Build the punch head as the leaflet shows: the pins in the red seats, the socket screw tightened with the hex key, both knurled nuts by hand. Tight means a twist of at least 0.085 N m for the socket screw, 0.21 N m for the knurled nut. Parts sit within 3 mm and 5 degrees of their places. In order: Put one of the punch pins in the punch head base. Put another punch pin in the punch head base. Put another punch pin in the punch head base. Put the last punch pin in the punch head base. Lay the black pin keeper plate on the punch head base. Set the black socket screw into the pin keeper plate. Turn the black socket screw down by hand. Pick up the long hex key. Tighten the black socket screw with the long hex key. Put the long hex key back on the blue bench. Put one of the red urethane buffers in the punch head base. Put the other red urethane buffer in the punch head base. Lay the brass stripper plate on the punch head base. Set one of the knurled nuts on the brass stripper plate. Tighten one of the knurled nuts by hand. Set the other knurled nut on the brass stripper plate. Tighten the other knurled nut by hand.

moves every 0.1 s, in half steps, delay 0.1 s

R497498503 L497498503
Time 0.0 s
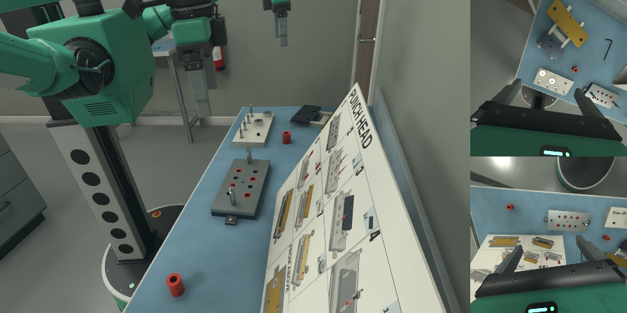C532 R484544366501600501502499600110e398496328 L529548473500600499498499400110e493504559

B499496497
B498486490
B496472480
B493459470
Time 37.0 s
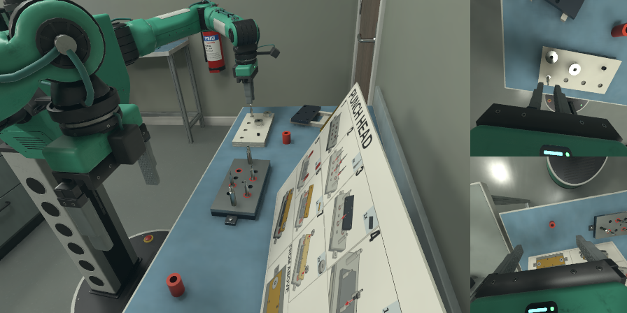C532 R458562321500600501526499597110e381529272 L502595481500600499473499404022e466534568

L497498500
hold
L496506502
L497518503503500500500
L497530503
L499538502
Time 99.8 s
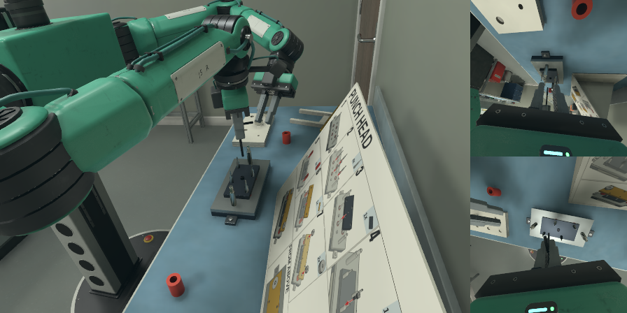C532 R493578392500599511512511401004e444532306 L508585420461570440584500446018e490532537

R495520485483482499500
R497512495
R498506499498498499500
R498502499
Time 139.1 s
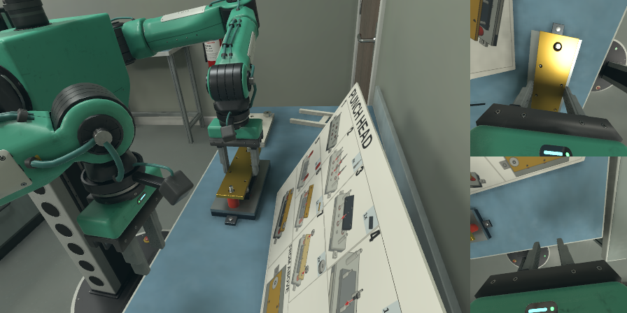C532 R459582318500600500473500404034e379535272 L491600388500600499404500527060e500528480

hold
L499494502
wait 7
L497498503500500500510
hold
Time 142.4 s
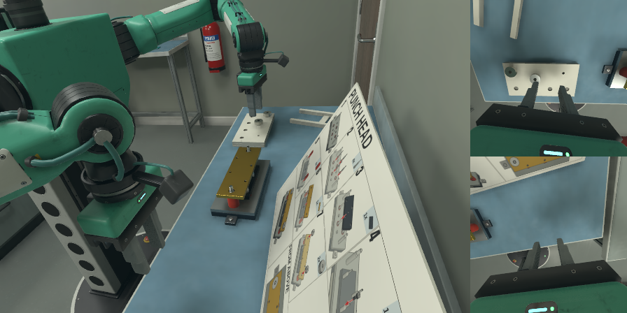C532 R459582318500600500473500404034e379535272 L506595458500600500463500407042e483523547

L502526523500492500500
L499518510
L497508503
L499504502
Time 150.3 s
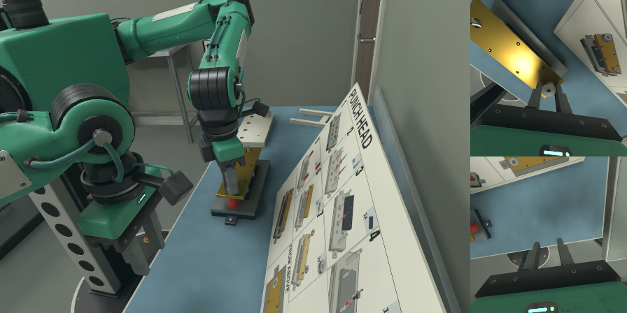C532 R459583318500600500473500404034e379535272 L486596369500600499522499402026e495523461

L497500503500622500500e501514498
L497500503500622500500
L497500503500622500500e500510497
L497498503500624500500
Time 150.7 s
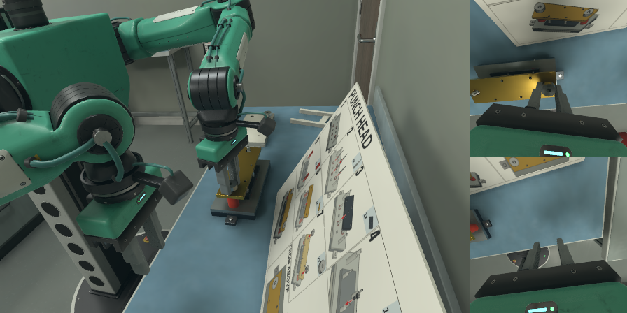C532 R459582318500600500473500404034e379535272 L486596369500600499439499421026e495526461

L497498503500622500500
L497498503500622500500e501514496
L497498503501622498500
L497498503501622498500e500510494
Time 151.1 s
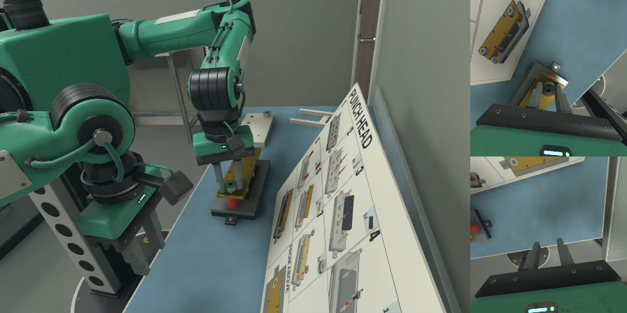C532 R459582318500600500473500404034e379535272 L486596369500600499400500498026e496528461

L499498502501622498500e500510497
L499498502500622500500e500508497
L499498502500622500500
L499500502500622500500e500506500
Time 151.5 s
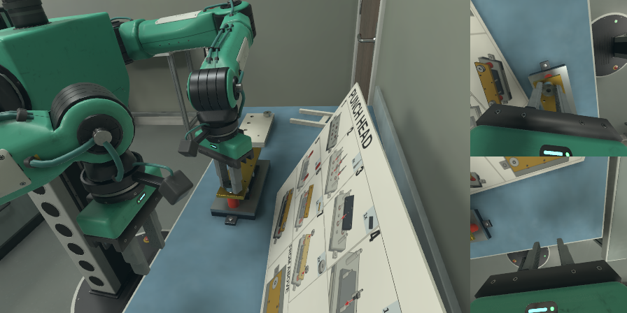C532 R459582318500600500473500404034e379535272 L486596369501600500435501576026e496530461

L499500502500622500500
L499500502500622500500
L499500502500622500500e500508500
L497500500500622500500
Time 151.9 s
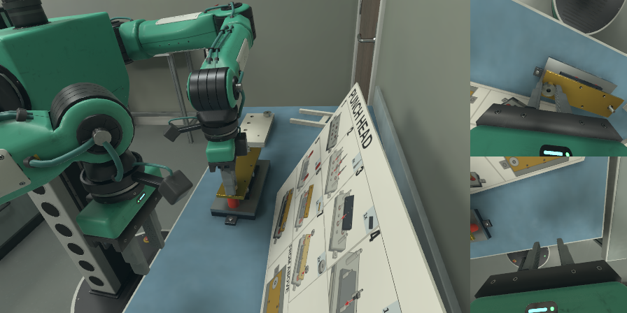C532 R459582318500600500473500404034e379535272 L486596369501600499518501598026e496531462

L496500502501624498500e498502496
L496500502500624500500
L496500502500614500500
L497498503500572500500
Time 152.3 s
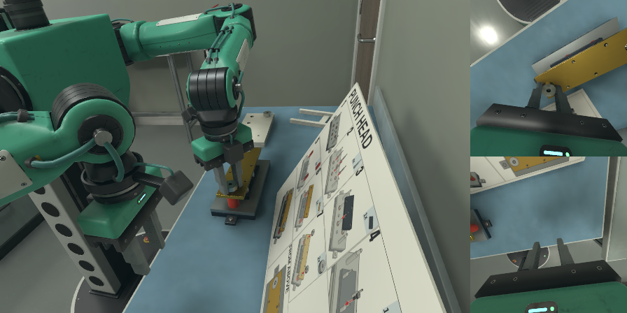C532 R459583318500600500473500404034e379536272 L486596368501600498588500548026e496532462

L497498503500528500500
hold
hold
L499500502500496500510
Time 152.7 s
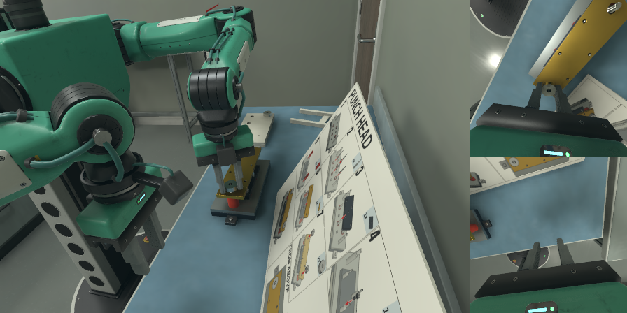C532 R459582318500600500473500404034e379535272 L486596368501600498598500518026e496533462

L499500502500486500508e498494493
L499498502500448500500
L500496503500408500500
L499498504500388500500e498498493
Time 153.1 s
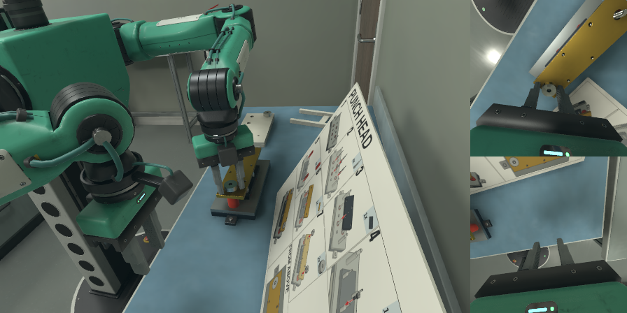C532 R459582318500600500473500404034e379535272 L486597368501600498597500526034e496532462

L500498503498384499500
L499498502498384499500
L497498503500384500500e498492496
L499498504500384500500
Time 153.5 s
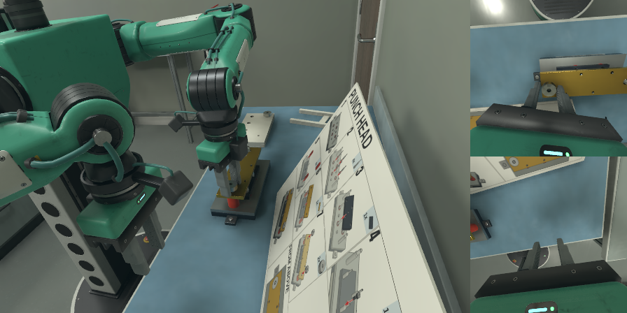C532 R459582318500600500473500404034e379536272 L486596368501600498539501592034e496532462

L499496504500384500500
L497500503500384500500e498500496
L497498503500384500500
L497498503500384500500e498496496
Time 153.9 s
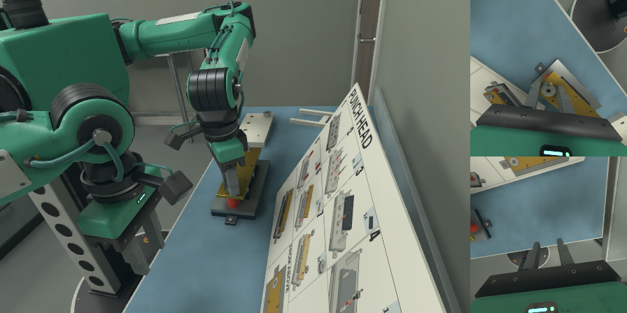C532 R459583318500600500473500404034e379535272 L486596369501600500458501591034e496530461

L497496503499384502500
L499498502498384499500e498494496
L499498502500384500500
L497498503500384500500e498492496
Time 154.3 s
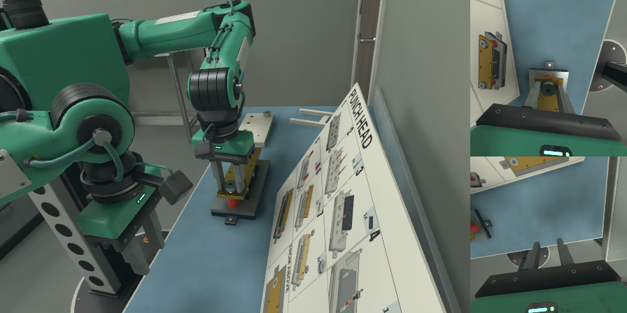C532 R459582318500600500473500404034e379535272 L486596369501600500404501528034e496529461

L497498503499384502500
L497496503498384499500e498490499
L497498503500384500500
L497498500500384500500e497490495
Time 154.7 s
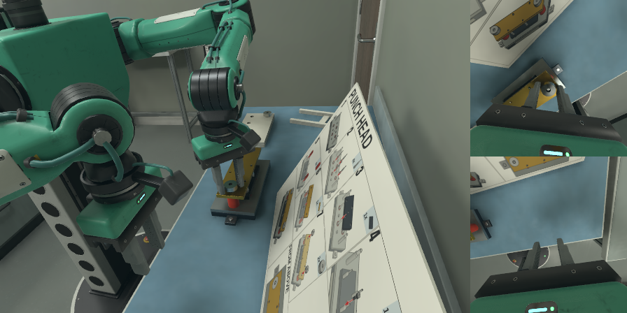C532 R459583318500600500473500404034e379535272 L486596369500600500415500447034e495527461

L497498500499384502500
L499496502498384499500e497486497
L500498503500384500500
L499498502500384500500
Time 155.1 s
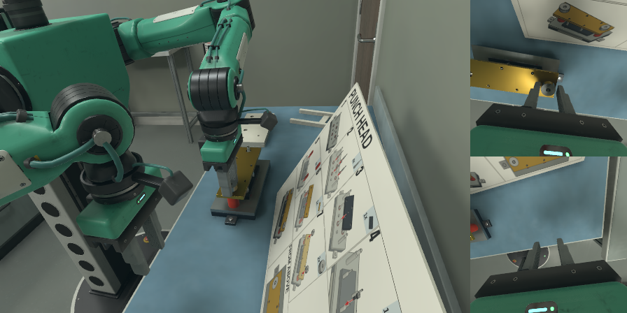C532 R459582317500600500473500404034e379535272 L486596368500600499483499401034e495524461

L499498502497388500500e498490499
L499498502498408499500
L500498503500434500483
L497498503500462500500
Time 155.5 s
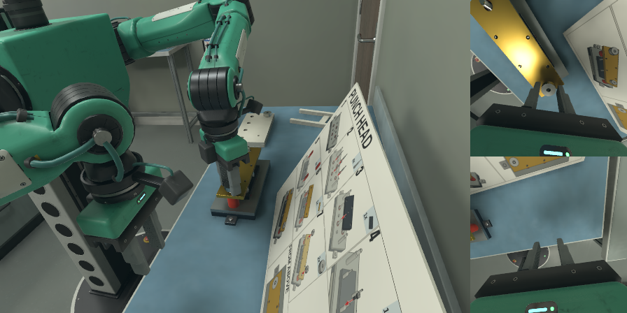C532 R459582318500600500473500404034e379535272 L486596368500600498557499418034e495522461

L500498503500490500500
L499498504500542500500e500502497
L497498503500592500500
L499498504500618500500
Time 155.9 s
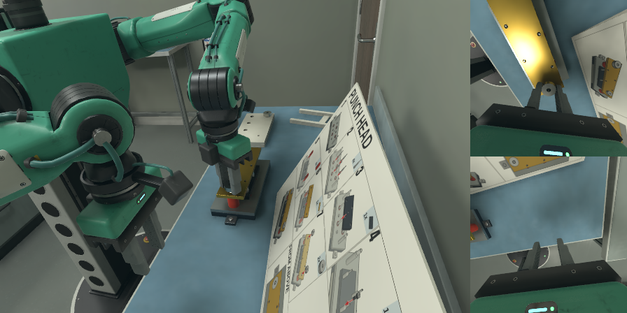C532 R459582318500600500473500404034e379535272 L486596368500600499561499421027e494522460

L499498504500624500500e503520500
L500498503500624500500
L500498503500624500500e501514498
L499498502500622500500
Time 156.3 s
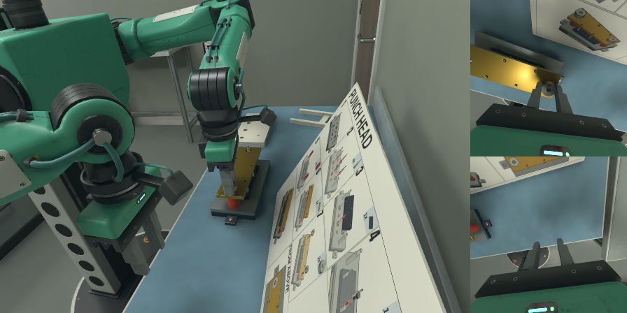C532 R459582318500600500473500404034e379535272 L486596369500600499478499402027e495525461

L499498502500622500500e500510497
L499498502500624500500
L499498502500624500500e500510494
L499498502500622500500
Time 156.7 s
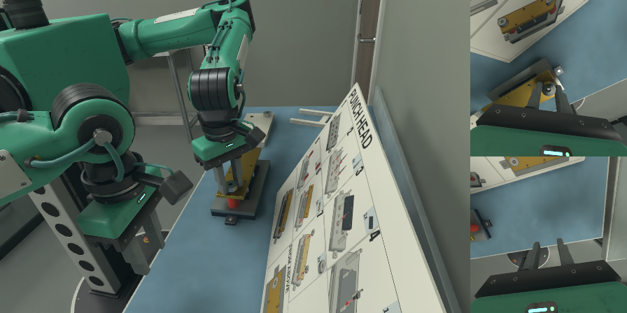C532 R459583318500600500473500404034e379535272 L486596369500600500411500455027e495527461

L499498502501622498500e500510494
L499498502500622500500
L499498502500624500500e500508497
L497498500500624500500
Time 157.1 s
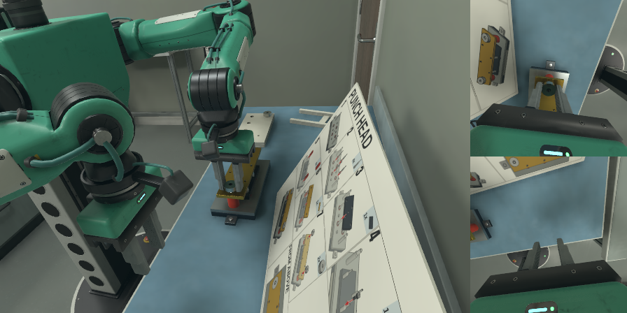C532 R459582318500600500473500404034e379535272 L486596369500600500409500541027e496529461

L497498500500622500500e498502496
L497498500500622500500
L497498500500624500500
L497498500500624500500e500506497
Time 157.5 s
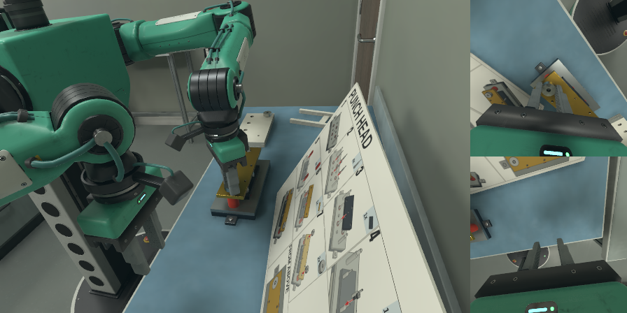C532 R459583318500600500473500404034e379536272 L486596369501600500464501593027e496530461

L496498502500622500500
L496498502500622500500
L496498502500622500500e500508497
L496498502500622500500
